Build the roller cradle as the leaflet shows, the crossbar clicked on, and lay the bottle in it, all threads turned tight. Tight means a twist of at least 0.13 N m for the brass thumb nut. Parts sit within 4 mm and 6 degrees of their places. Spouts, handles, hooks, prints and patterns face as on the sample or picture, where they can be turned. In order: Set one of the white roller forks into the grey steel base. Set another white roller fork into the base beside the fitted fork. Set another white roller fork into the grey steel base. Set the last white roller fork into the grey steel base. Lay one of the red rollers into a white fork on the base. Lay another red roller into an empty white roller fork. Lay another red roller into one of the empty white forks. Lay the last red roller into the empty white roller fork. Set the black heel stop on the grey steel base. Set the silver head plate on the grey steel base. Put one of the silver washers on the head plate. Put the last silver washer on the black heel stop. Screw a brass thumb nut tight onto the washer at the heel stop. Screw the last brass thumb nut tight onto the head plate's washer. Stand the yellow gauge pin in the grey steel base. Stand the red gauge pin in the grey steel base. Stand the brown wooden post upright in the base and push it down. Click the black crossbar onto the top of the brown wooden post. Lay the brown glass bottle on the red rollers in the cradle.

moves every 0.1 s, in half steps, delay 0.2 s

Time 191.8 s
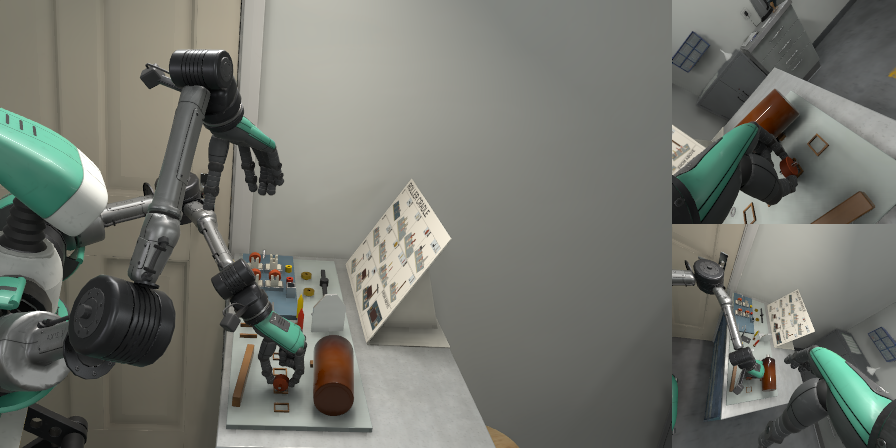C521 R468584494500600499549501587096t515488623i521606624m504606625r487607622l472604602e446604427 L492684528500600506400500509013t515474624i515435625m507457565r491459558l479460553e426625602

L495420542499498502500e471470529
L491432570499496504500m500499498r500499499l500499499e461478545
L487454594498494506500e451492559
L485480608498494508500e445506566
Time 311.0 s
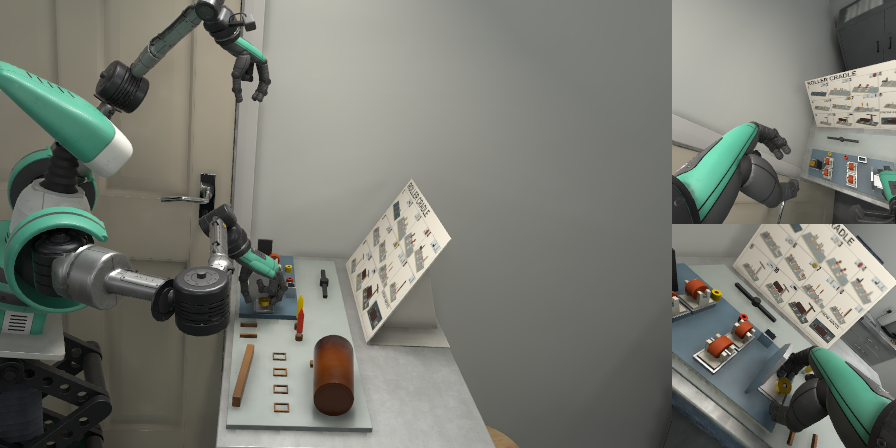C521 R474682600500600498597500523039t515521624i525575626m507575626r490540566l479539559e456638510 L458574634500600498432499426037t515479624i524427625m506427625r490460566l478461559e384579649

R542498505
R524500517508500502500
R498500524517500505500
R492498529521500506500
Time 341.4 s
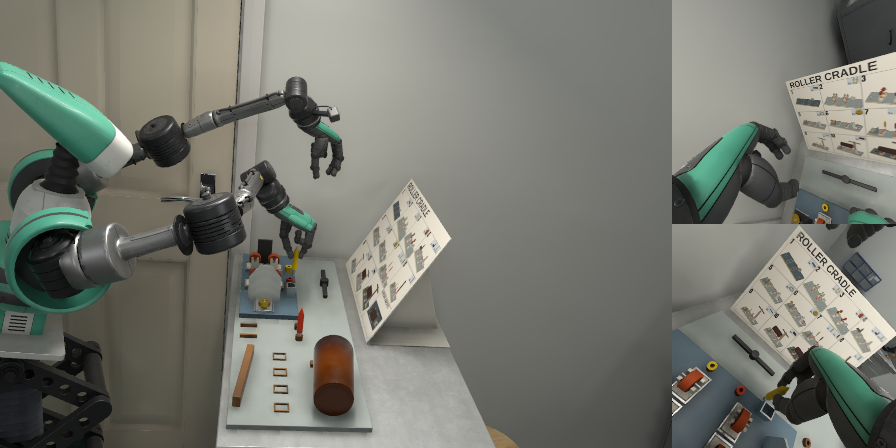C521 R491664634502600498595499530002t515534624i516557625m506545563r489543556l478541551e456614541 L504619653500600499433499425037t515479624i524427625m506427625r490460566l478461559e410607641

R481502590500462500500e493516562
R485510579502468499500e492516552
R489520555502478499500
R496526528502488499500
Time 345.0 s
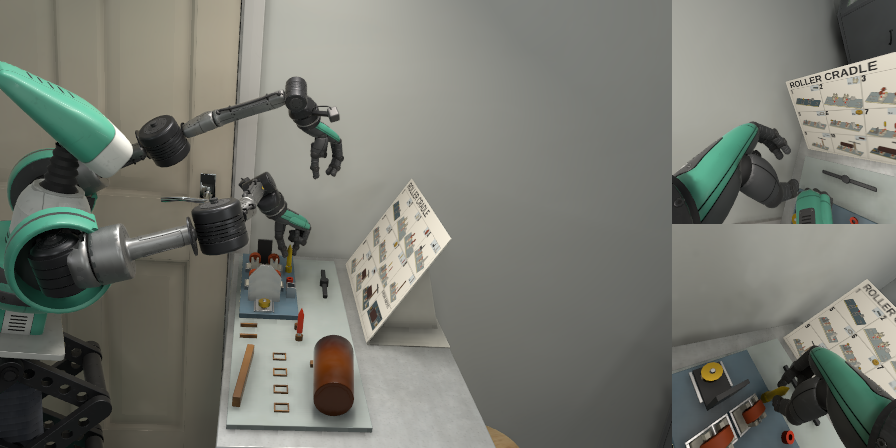C521 R487675656504600502581496558005t515532624i516558626m506545562r489543556l478541551e456622555 L504619653500600499433499425037t515479624i524427625m506427625r490460566l478461559e410607641

Rt500492500i499510500m500499504r500498504l500499503
Rt500494501r500499503
Rm500499508r500498507l501498506
Rm500500505r500500504l501499504
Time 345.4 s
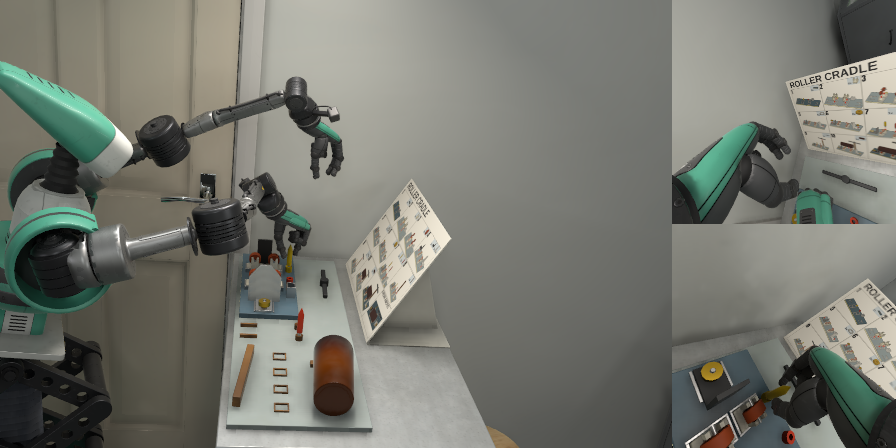C521 R487675656504600502581496558015t515525624i515566626m506544565r490542558l478541553e456622555 L504619653500600499433499425037t515479624i524427625m506427625r490460566l478461559e410607641

Rm500500503r500500504
Rm500500502r500500502l500500502
Rm500500502r500500502
Rm500500502l500500502
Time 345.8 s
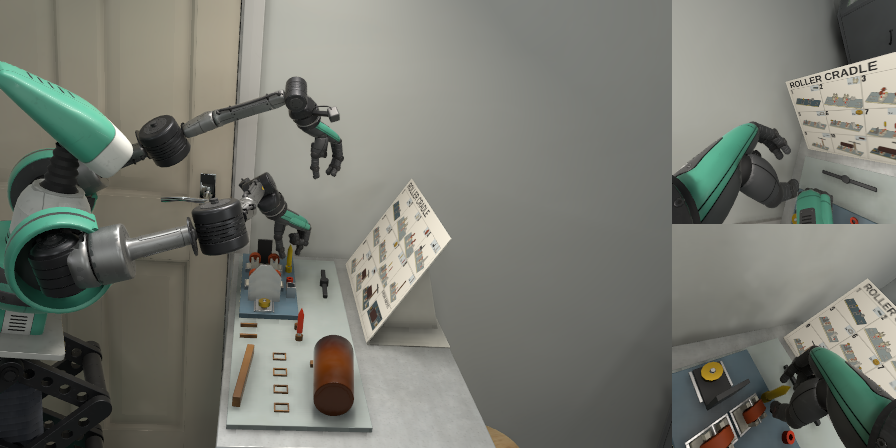C521 R488675656504600502581496558017t514524625i515569626m506544570r490541563l478539557e456622555 L504619653500600499433499425037t515479624i524427625m506427625r490460566l478461559e410607641

Rm500500502r500500501
Rm500500502r500499501l501500501
R500494500m500500502
R500484500r500499501
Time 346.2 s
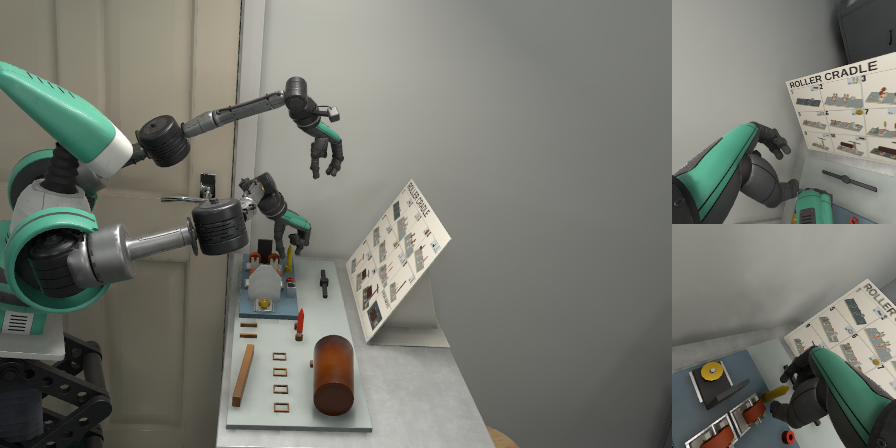C521 R488675656504600502581496558017t514524625i515569626m506543573r490541565l478539559e456622555 L504619653500600499433499425037t515479624i524427625m506427625r490460566l478461559e410607641

R501470490500502500500
R503458474500506500500
R509458446499512502500e503472457
R514470419499518502500e505472435
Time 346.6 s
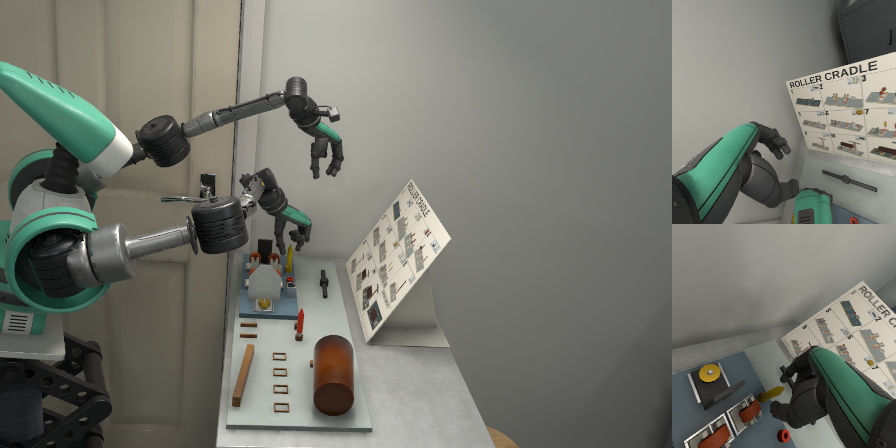C521 R488670654504600502582496557017t514524625i515569626m506543574r490540566l479539559e456620553 L504620654500600499433499425037t515479624i524427625m506427625r490460566l478461559e410607641

R517484399499524502500e506480419
R517490393499526502500e504488416
R518492391498524501500e500494415
R517490393498524501500e496494418
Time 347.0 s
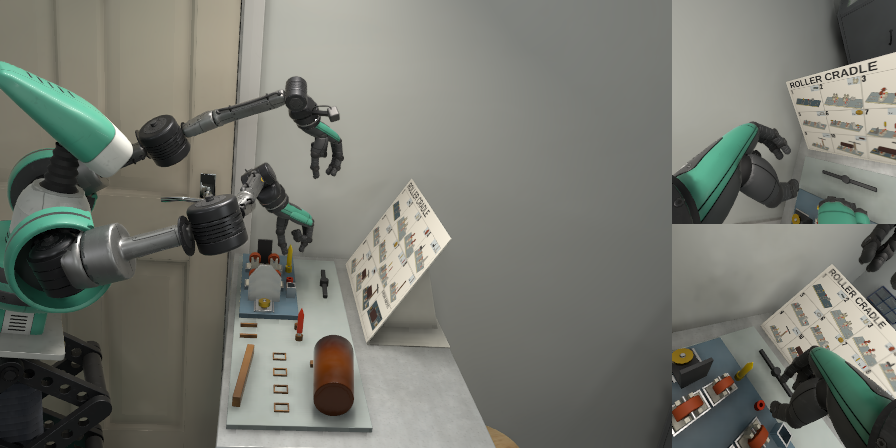C521 R490665634503600502590497544017t514524625i515569626m506543574r490540566l479539559e457616537 L504620653500600499433499425037t515479624i524427625m506427625r490460566l478461559e410607641

R517492393498524501500e491498419
R517490393498524501500e487500420
R518492391497526503500e484502423
R519490391499526504500
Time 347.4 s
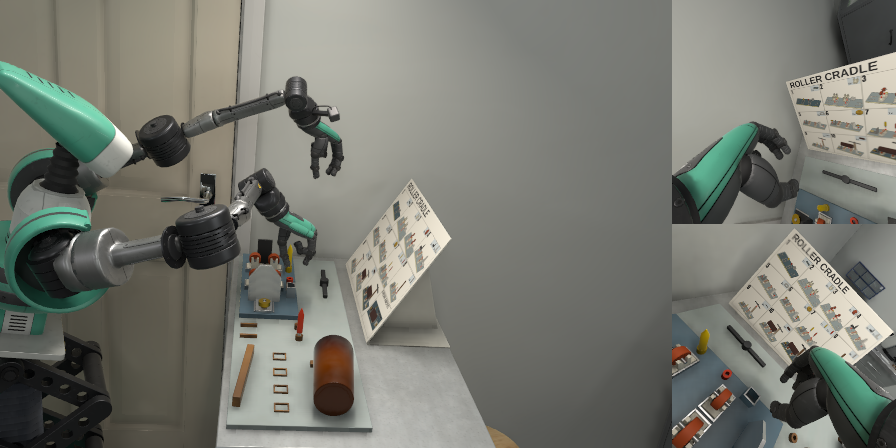C521 R493664612503600500596497528017t514524625i515569626m506543574r490540566l479539559e455615520 L504620653500600498433499425037t515479624i524427625m506427625r490460566l478461559e410607640

R517490393499524502500
R517492393498524501500
R516498403498522501500
R513512421499518502500e476514450
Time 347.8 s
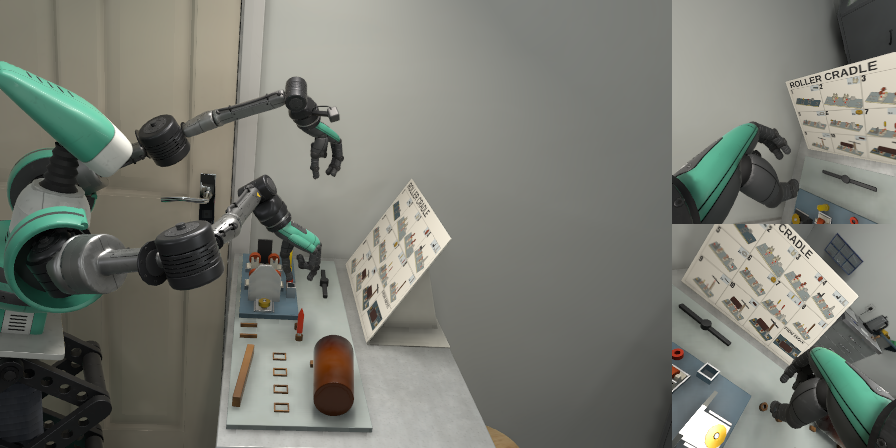C521 R496662589501600500599499510017t514524625i515569626m506543574r490540566l479539559e449618503 L504620653500600499433499425037t515479624i524427625m506427625r490460566l478461559e410606641

R509522446499512502500
R505524474
R502520494498502501500
hold
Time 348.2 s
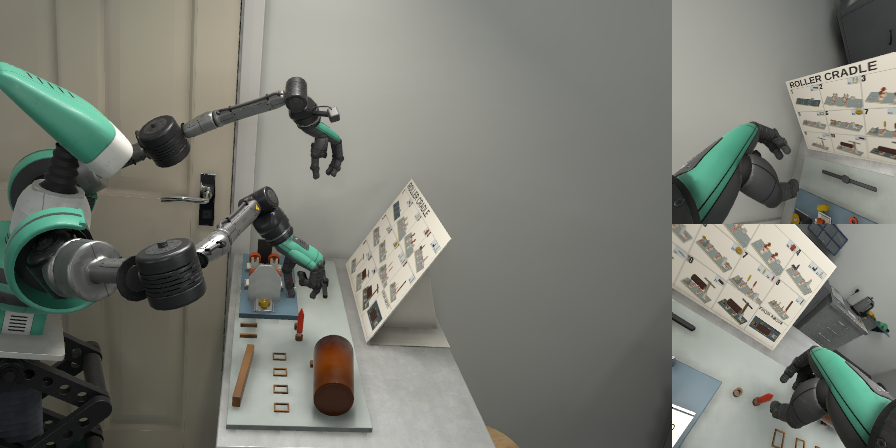C521 R498665577500600500600500501017t514524625i515569626m506543574r490540566l479539559e446621495 L504619653500600499433499425037t515479624i524427625m506427625r490460566l478461559e410607641

hold
hold
hold
hold
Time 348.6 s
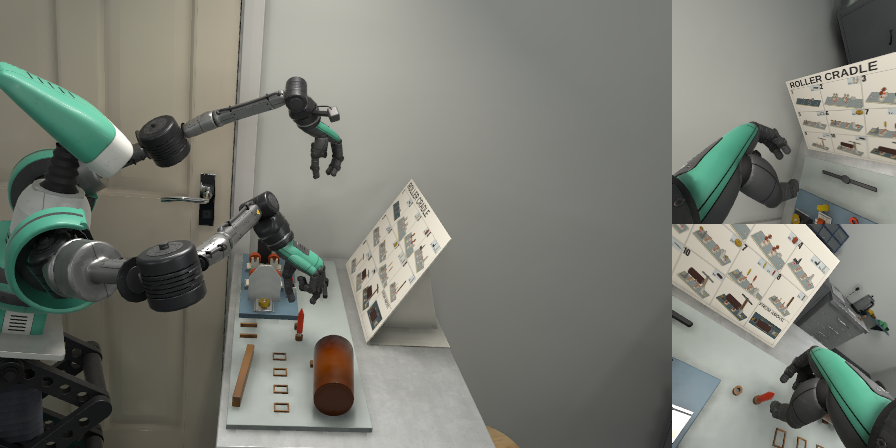C521 R498667577500600499600500500017t514524625i515569626m506543574r490540566l479539559e446621496 L504619653500600499433499425037t515479624i524427625m506427625r490460566l478461559e410607641

hold
R501512498
R501526496501500498500
R501542496
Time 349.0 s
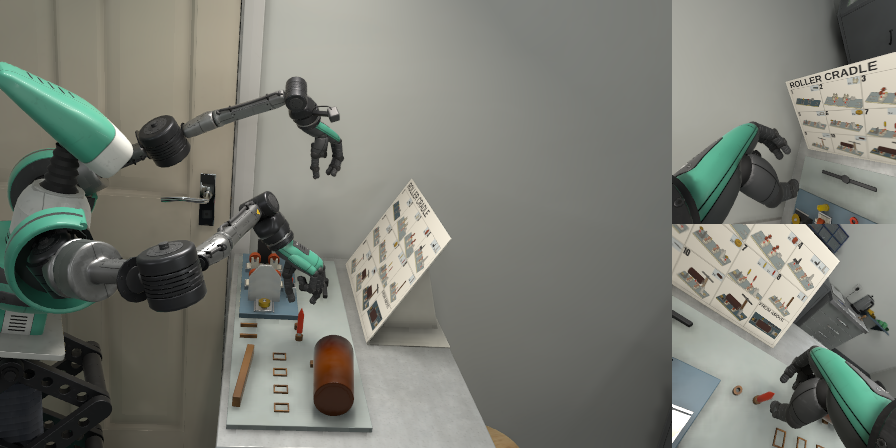C521 R498667577500600499600500500017t514524625i515569626m506543574r490540566l479539559e446621496 L504619653500600499433499425037t515479624i524427625m506427625r490460566l478461559e410607641

R501548498
R498542499
R498528499
R500512500
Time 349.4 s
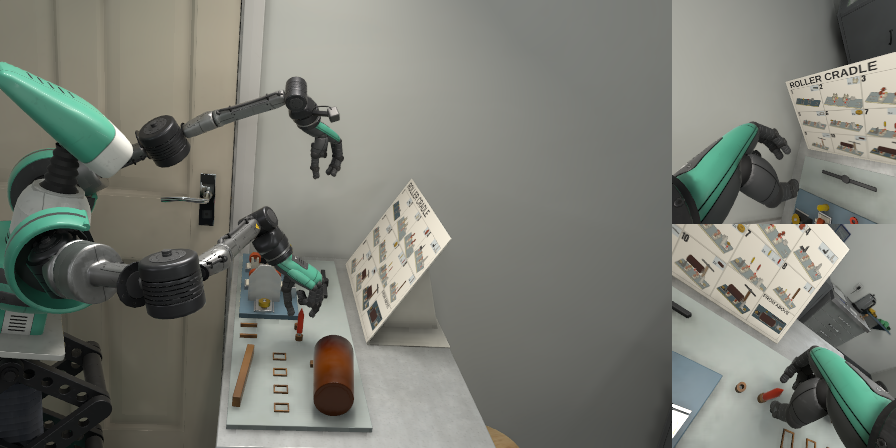C521 R499676577500600499600500500017t514524625i515569626m506543574r490540566l479539559e447625495 L504620653500600499433499425037t515479624i524427625m506427625r490460566l478461559e410607641

hold
hold
hold
hold
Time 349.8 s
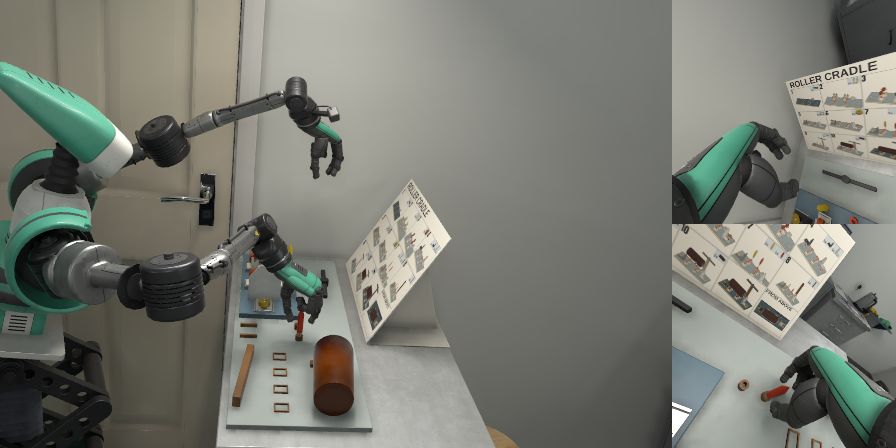C521 R499678577501600499600499500017t514524625i515569626m506543574r490540566l479539559e447625495 L504619653500600499433499425037t515479624i524427625m506427625r490460566l478461559e410607641

hold
hold
hold
Rt501507500i500494500
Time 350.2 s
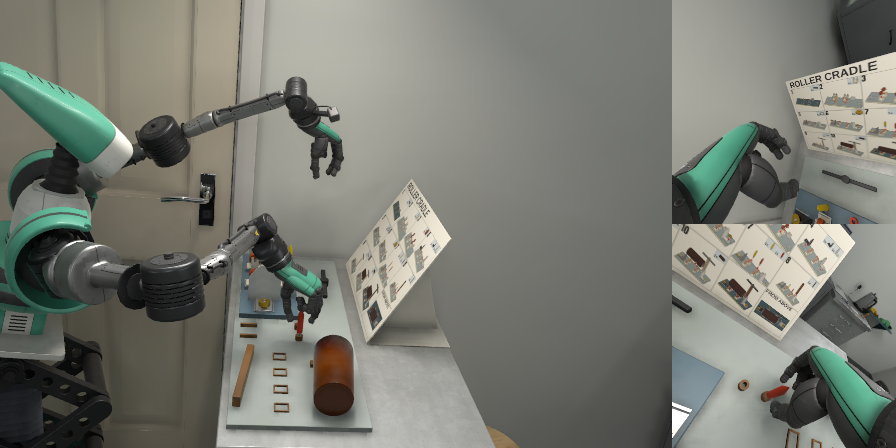C521 R499678577501600499600499500017t514524625i515569626m506543574r490540566l479539559e447625495 L504619653500600499433499425037t515479624i524427625m506427625r490460566l478461559e410607641

hold
Rt500507500i500494500
Rt500506500i500494500
Rt500506500i501494500
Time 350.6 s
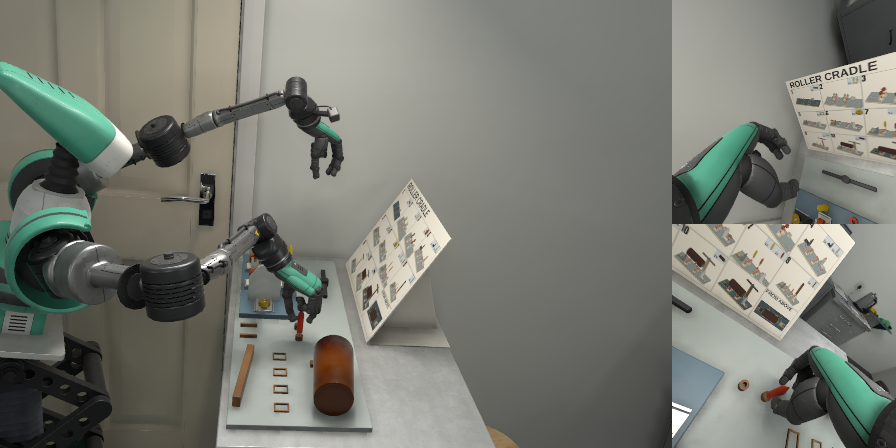C521 R499678577501600499600499500008t515531625i515563626m506543574r490540566l479539559e447625495 L504619653500600499433499425037t515479624i524427625m506427625r490460566l478461559e410607641

Rt500506500i501493500
Rt500503499i500497499
Rt501507497i501493497m500500499r500500499l500500499
Rt501511496i502489496m500500497r500500497l500500497
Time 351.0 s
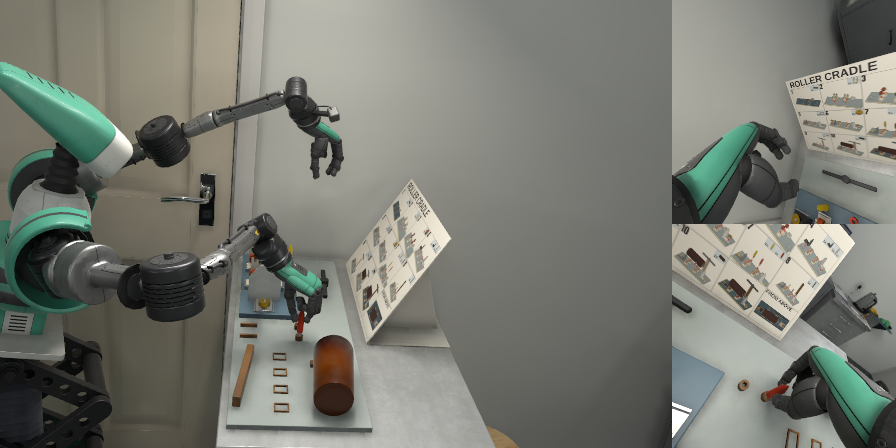C521 R499678577501600499600499500002t515534625i516559626m506543574r490540566l479539559e447625495 L504619653500600499433499425037t515479624i524427625m506427625r490460566l478461559e410607641

Rt501513496i502488496l501500497
Rm500500497r500500497
Rm500500497r500500497l501501498
Rm500500497l501500498
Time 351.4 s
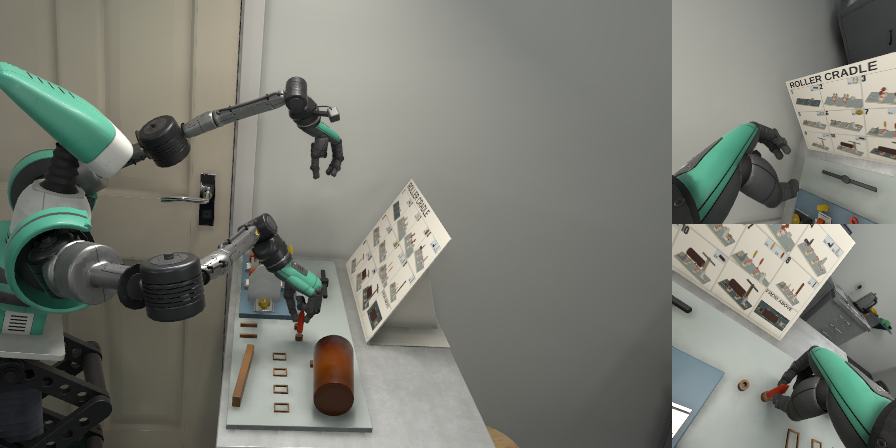C521 R499678577501600499600499500000t515535625i516558626m507544571r490540563l479539557e447625495 L504619653500600499433499425037t515479624i524427625m506427625r490460566l478461559e410607641

Rm500500497r500500497l500500498
Rm500500497l500500498
R499492502m500500497r500501497l500500498
R499480502
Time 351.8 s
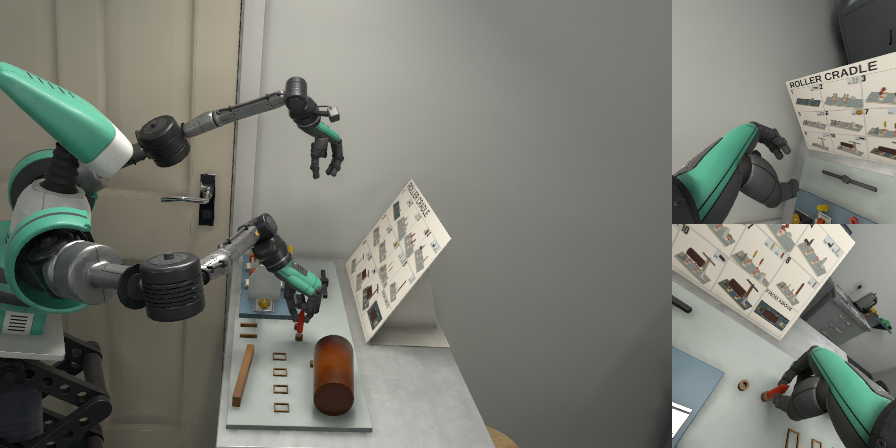C521 R499678577501600499600499500001t515535625i516558626m507544568r490540560l479540554e447625495 L504619653500600499433499425037t515479624i524427625m506427625r490460566l478461559e410607641

R497462510m500500497r500501498l500501498
R493442525500496500500e502472515
R490442553500490500500e511464536
R485460585501486498500m500501498r500501499l500501499e523468560
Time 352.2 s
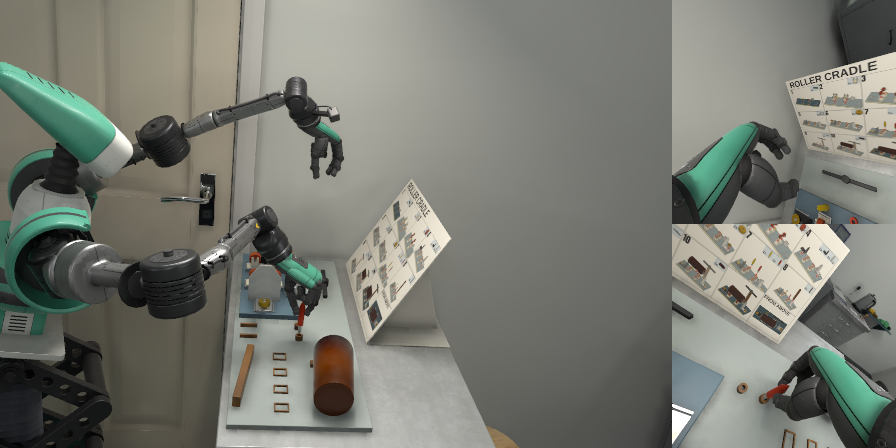C521 R498671579501600500600499501001t515535625i516558626m507544564r490541557l478541552e447623497 L504619653500600499433499425037t515479624i524427625m506427625r490460566l478461559e410607641

R479480606501482498500e528470580
R477490614501480498500
R477494614501480498500r499502499
R479494615501480498500
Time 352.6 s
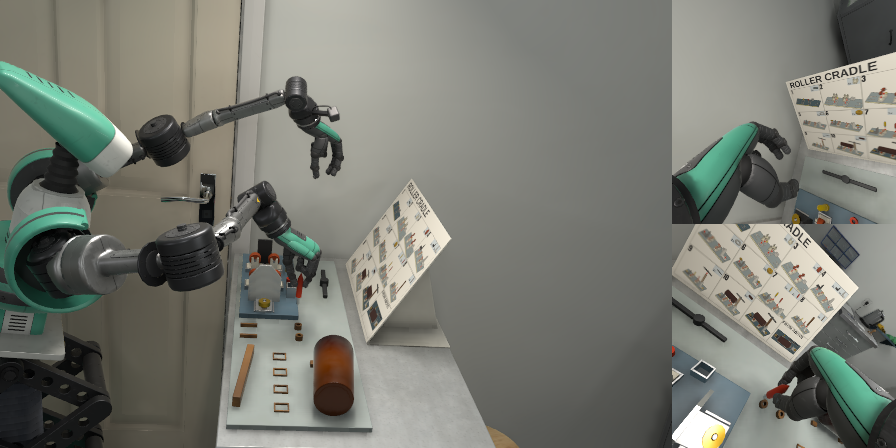C521 R495665599502600499599498513001t515535625i516558626m507545562r490542556l478541551e452616511 L504619653500600499433499425037t515479624i524427625m506427625r490460566l478461559e410606641

R479492615503480497500e512490591
R477494614503482497500e505488588
R479498606503482497500e501494587
R483508593501484498500
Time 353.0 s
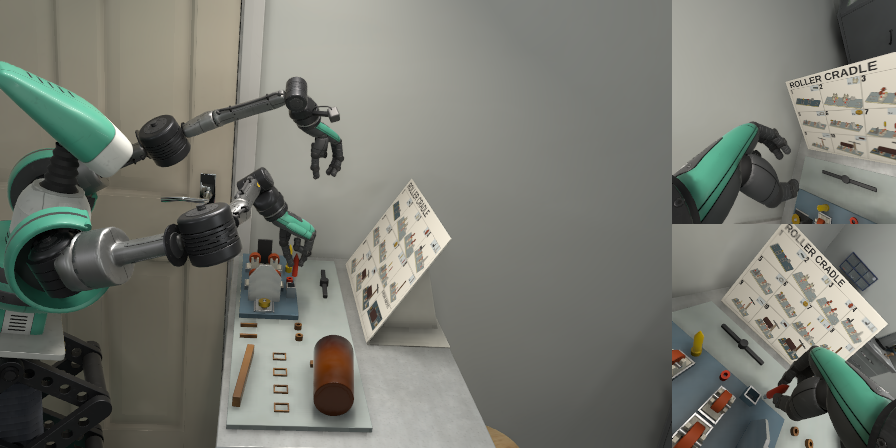C521 R491664623503600500596497527001t515536625i516558626m507545562r489543556l478542551e456614531 L504620653500600499433499425037t515479624i524427625m506427625r490460566l478461559e410606641

R488518565501488498500
R493524531
R498522506
R501510498
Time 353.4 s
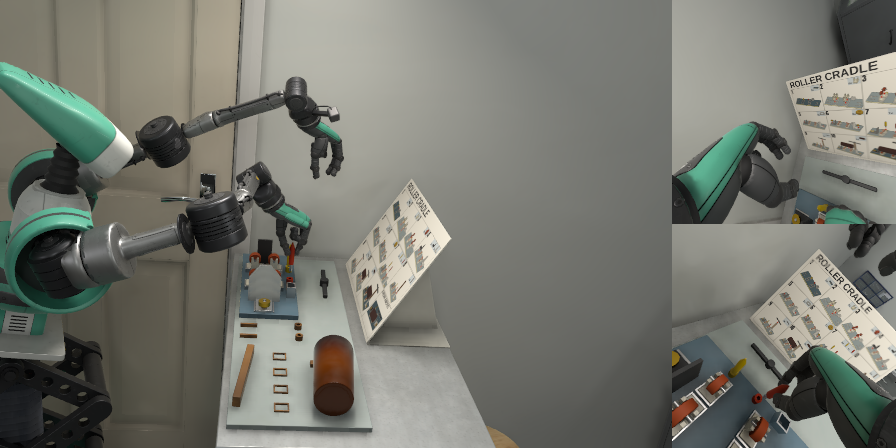C521 R489667638504600500593496535001t515536625i516558626m507545562r489543556l478542551e456616543 L504620654500600498433499425037t515479624i524427625m506427625r490460566l478461559e410607640

R501500498502500501500
hold
hold
hold
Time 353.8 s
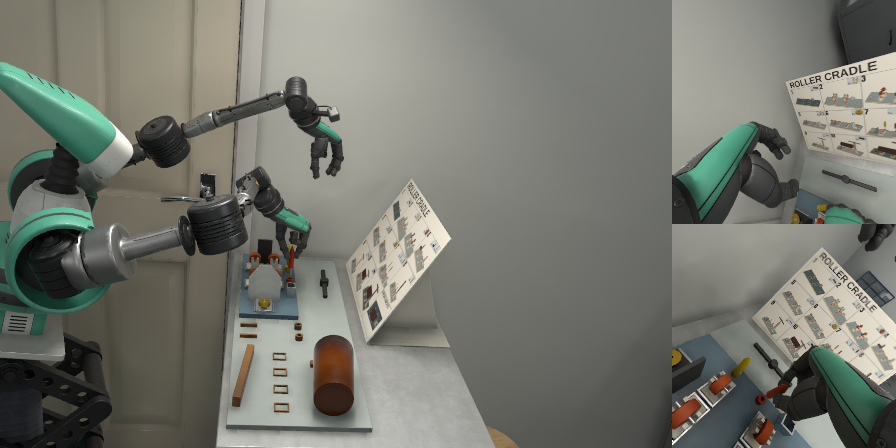C521 R489669638504600501593496535001t515536625i516558626m507545562r489543556l478542551e457616543 L504619653500600499433499425037t515479624i524427625m506427625r490460566l478461559e410607640

R499508498
R499516498
R501520498
R500520500
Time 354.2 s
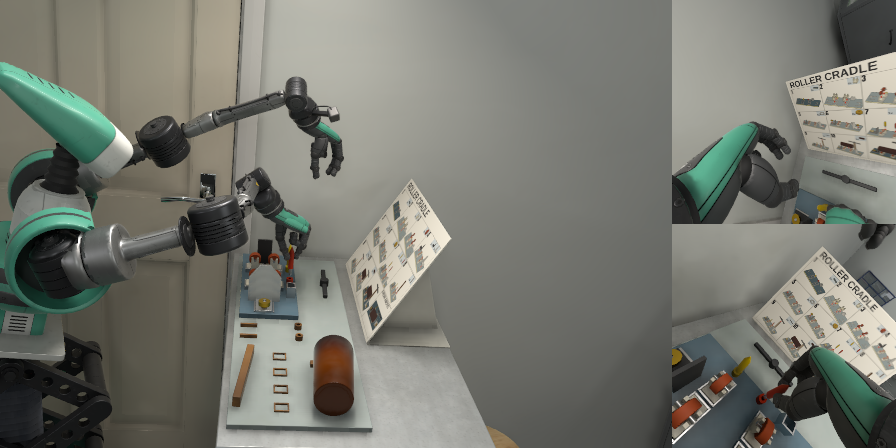C521 R489670638504600501593496535001t515536625i516558626m507545562r489543556l478542551e457617542 L504619653500600499433499425037t515479624i524427625m506427625r490460566l478461559e410607640

R500520500
R498518499
R500512500
hold
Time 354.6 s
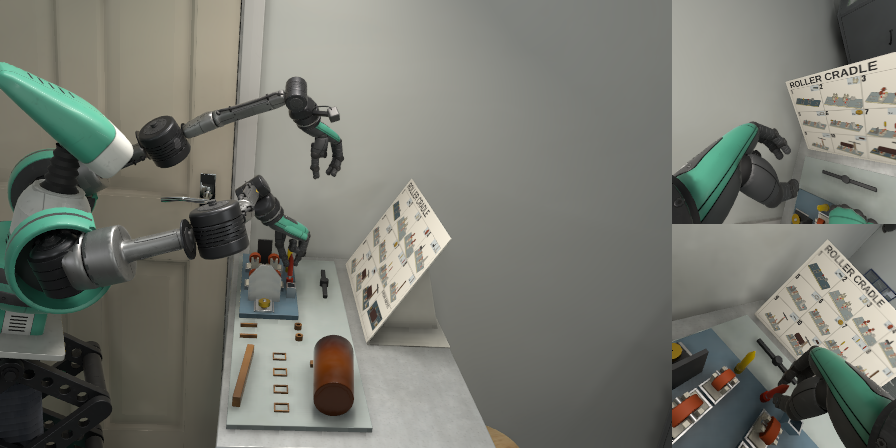C521 R489675638504600501593496535001t515536625i516558626m507545562r489543556l478542551e458619542 L504620653500600499433499425037t515479624i524427625m506427625r490460566l478461559e410607640

hold
hold
hold
Rt502509497i502491497
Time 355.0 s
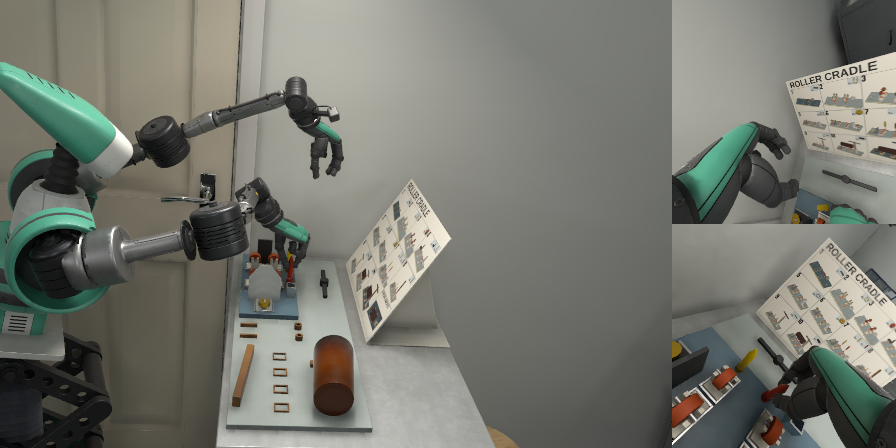C521 R489675638504600501593496535001t515536625i516558626m507545562r489543556l478542551e458619543 L504619653500600499433499425037t515479624i524427625m506427625r490460566l478461559e410607640

Rt501503499i501497499
Rt500499500i500501500
Ri499501500
Rt499498500i499502500
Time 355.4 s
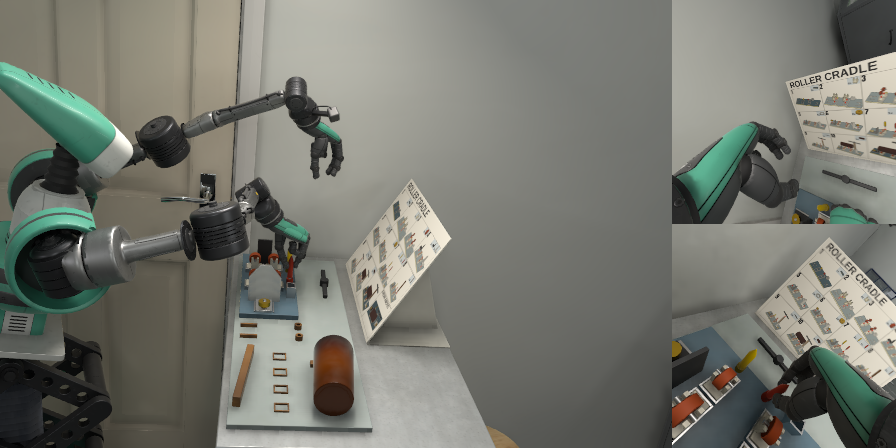C521 R489675638504600501593496535003t515535625i516559626m507545562r489543556l478542551e458619543 L504619653500600499433499425037t515479624i524427625m506427625r490460566l478461559e410607640

Rt500498500i500502500
Rt500494500i499505500m500500502r500499501l500499501
Rt500493500i499506500
Rt500495500m500500505r500498506l501498505
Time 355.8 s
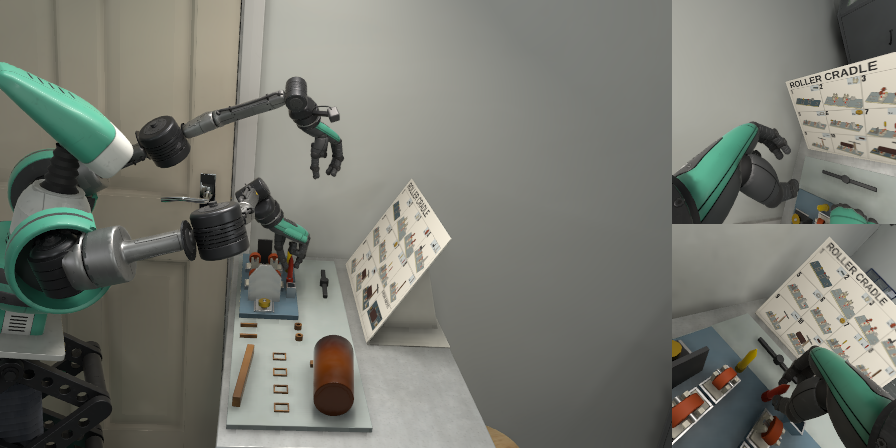C521 R489675638504600501593496535007t515532625i516562626m507545563r489543556l478541551e458619543 L504620653500600499433499425037t515479624i524427625m506427625r490460566l478461559e410607640

Rm499499508r500499504l501499504
Rr500499507
Rm500501504l501499503
Rm500500502r500499504
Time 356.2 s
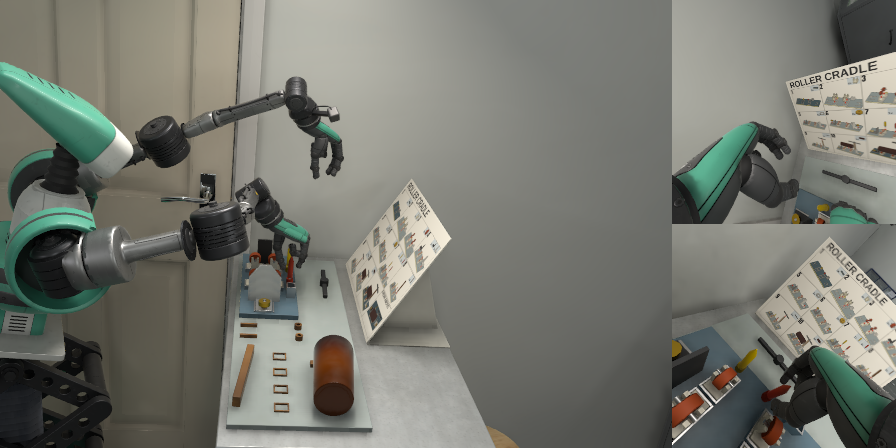C521 R489675638504600501593496535014t515527625i515567626m506544570r490541561l478540555e458619543 L504619653500600499433499425037t515479624i524427625m506427625r490460566l478461559e410607640

Rm500500502r500500502l501499503
Rm500499503
Rm500500502r500500501
Rl500501501
